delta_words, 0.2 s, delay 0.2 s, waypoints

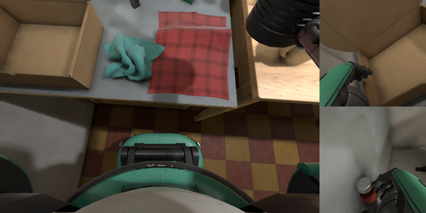R -127 325 546, 10 74 66, -99 -1 16, 34, tips 15 21 124, 21 71 125, 4 70 126, -12 70 122, -28 71 109. L -458 227 164, 0 100 0, 0 0 -100, 96, tips 15 12 123, 21 -106 124, 4 -106 125, -13 -107 122, -28 -104 102. Base. Head 0 55. Camera 342, 0 97 23, 100 0 0

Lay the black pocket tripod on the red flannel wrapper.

R right 0 tipaway 0 close 12t500506500i500493500m500495500r500492500l500492500 L right 0 B500500500
